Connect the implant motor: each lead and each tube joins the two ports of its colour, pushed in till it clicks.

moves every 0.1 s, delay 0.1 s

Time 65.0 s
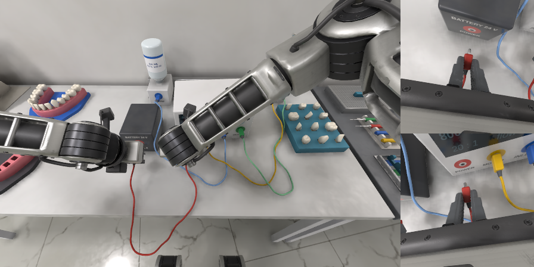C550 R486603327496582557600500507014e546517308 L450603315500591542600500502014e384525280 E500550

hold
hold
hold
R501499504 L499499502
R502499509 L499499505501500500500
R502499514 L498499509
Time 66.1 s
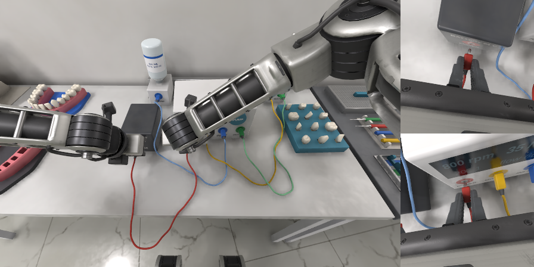C550 R486603335496582557600500507014e547516308 L449603322500591542600500501014e385525281 E500550

R500500510 L500501505
R500500513 L500501505
R500500514 L500501505
R500501515502500501500
L499500503
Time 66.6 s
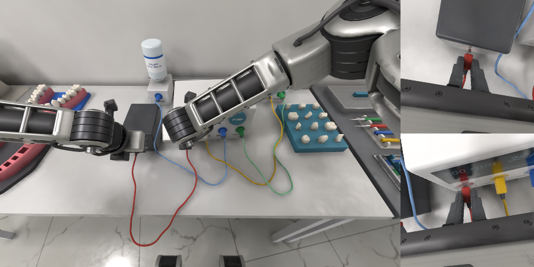C550 R486603337496584555600500507014e548516309 L449603324500591542600500501014e385525282 E500550

hold
R500500511
L500500502501500501500
hold
hold
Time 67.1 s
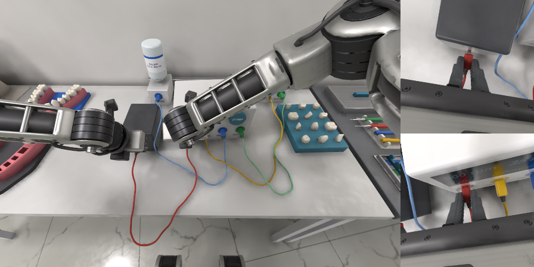C550 R486603338495583555600500508014e548517309 L449603324499591542600500501014e385525282 E500550

R500500508 L499500506e501496502
R500500506 L499500510
R500500503 L499500512
R500500501 L499500513
R500500500
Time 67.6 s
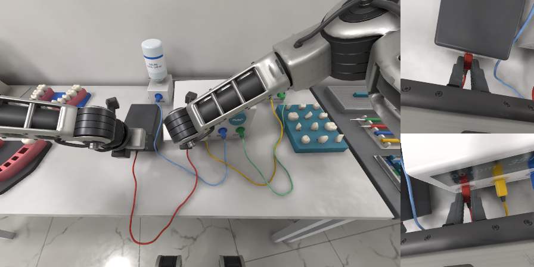C550 R486603338495583556600501507014e548517309 L449603326499591541600500501014e386524283 E500550

hold
L499500510
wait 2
L500500505
R500500499 L500500501
L500500499
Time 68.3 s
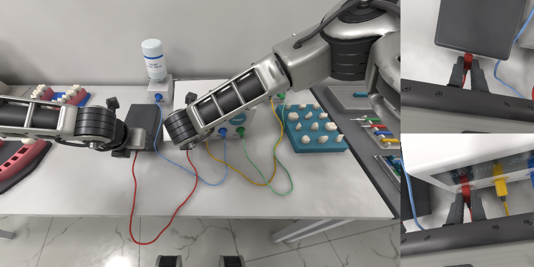C550 R486603337495582557600501507014e548517309 L449603326499591542600500501014e386524283 E500550

R501500498 L500500498
R501500499 L500500499
R501500500 L500499500
hold
hold
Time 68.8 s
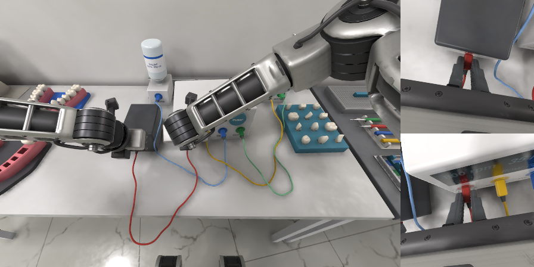C550 R486603337495582557600501508014e548517308 L449603326499590543600500501014e386524283 E500550

R500500500500500500512 L500500500500500500512
hold
hold
hold
R500496500 L500498499
R500490500 L500494497
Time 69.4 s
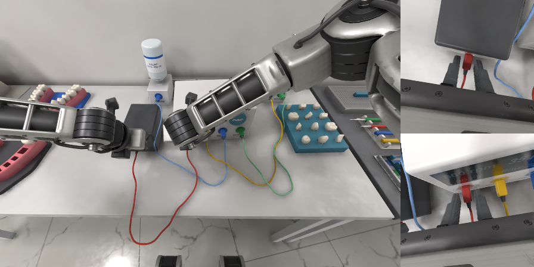C550 R486603337495582557600501507026e548517308 L449603326499590543600500501026e386524283 E500550

R501480499500500500503 L500489496
R503469498 L500483495500500500503
R509465493500500499506 L500476496500500500506
R517467487 L500470497
R525471481500500500504 L500467499500500500505
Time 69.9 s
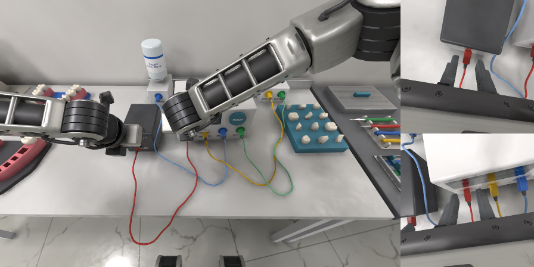C550 R488591336495582557600500508032e552508307 L449596324499590543600500501032e384521280 E500550

R531475477 L500466503
R533479475500500500503 L500469505e500482496
R531482476 L500474505
R525485481 L500481504
R517490487 L500487503
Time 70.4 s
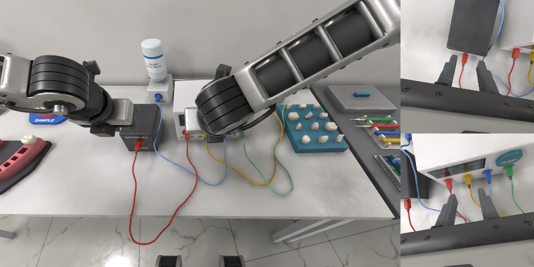C550 R504577324495582557600501508039e569497302 L449578325500590543600500501037e383512277 E500550

R509495493 L500493502500500500503
hold
L500500500
hold
hold
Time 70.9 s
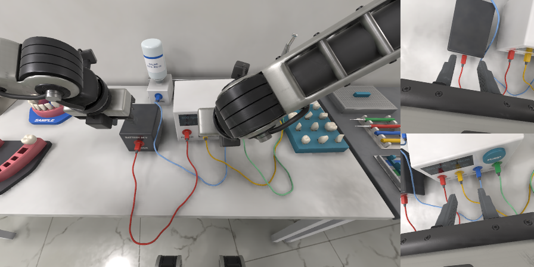C550 R509574320495582557600500508039e574494300 L449575326500590543600500501040e383511277 E500550

hold
hold
hold
hold
hold
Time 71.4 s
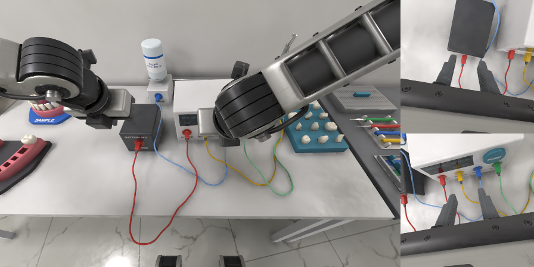C550 R509574320495582557600500508039e574494300 L449575326500590543600500501040e383511277 E500550

done
